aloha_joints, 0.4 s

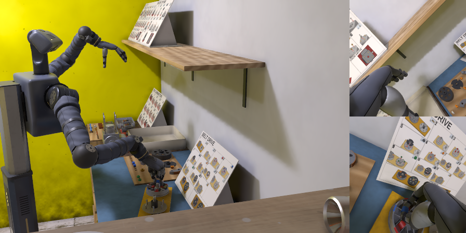R joints -19 60 -5 121 16 -69 79, 413 -421 873, 7 5 -100, 76 -65 2, 2, tips 15 36 124, 15 61 126, 6 45 65, -10 43 57, -22 41 52. L joints 110 37 -60 113 80 -92 48, 470 71 1373, 25 -6 -97, -85 46 -24, 96, tips 15 12 123, 21 -106 124, 4 -106 125, -13 -107 122, -28 -104 102. Torso joints 771. Camera -461 -1789 1609, 56 79 -26, 81 -58 -1
[1.922, 0.639, -1.043, 1.971, 1.397, -1.603, 0.838, 1.00, 0.015, 0.012, 0.123, 0.021, -0.106, 0.124, 0.004, -0.106, 0.125, -0.013, -0.107, 0.122, -0.028, -0.104, 0.102, -0.336, 1.045, -0.085, 2.111, 0.276, -1.207, 1.387, 0.02, 0.015, 0.036, 0.124, 0.015, 0.061, 0.126, 0.006, 0.045, 0.065, -0.010, 0.043, 0.057, -0.022, 0.041, 0.052, 0.771]

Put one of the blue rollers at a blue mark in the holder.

[1.922, 0.638, -1.043, 1.971, 1.397, -1.603, 0.838, 1.00, 0.015, 0.012, 0.123, 0.021, -0.106, 0.124, 0.004, -0.106, 0.125, -0.013, -0.107, 0.122, -0.028, -0.104, 0.102, -0.336, 1.036, -0.093, 2.104, 0.264, -1.201, 1.387, 0.00, 0.015, 0.044, 0.122, 0.016, 0.053, 0.123, 0.006, 0.045, 0.065, -0.010, 0.043, 0.057, -0.021, 0.041, 0.052, 0.770]
